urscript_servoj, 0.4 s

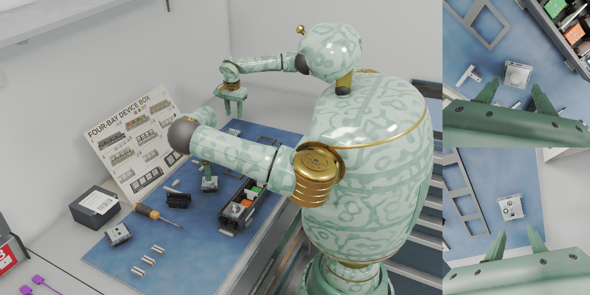R joints 96 41 -89 70 -127 106 -93, 600 -315 117, 0 -1 -100, 100 -2 0, 44. L joints 112 10 -118 85 127 -77 121, 510 31 89, 0 0 -100, -50 87 0, 67. Torso joints 280. Base. Camera -121 884 904, 46 -69 -56, -86 -51 -8
servoj([1.6674, 0.7237, -1.5513, 1.2280, -2.2109, 1.8502, -1.6311]) # right
rq_move(154) # right
servoj([1.9464, 0.1760, -2.0585, 1.4914, 2.2117, -1.3507, 2.1148]) # left
rq_move(99) # left
set_torso([0.280])
set_base([0.000, 0.000, 0.0000])

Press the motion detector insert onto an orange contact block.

servoj([1.8674, 0.1625, -2.0788, 1.4524, 2.1357, -1.3004, 2.0893]) # left
set_base([0.000, 0.000, -0.0001])
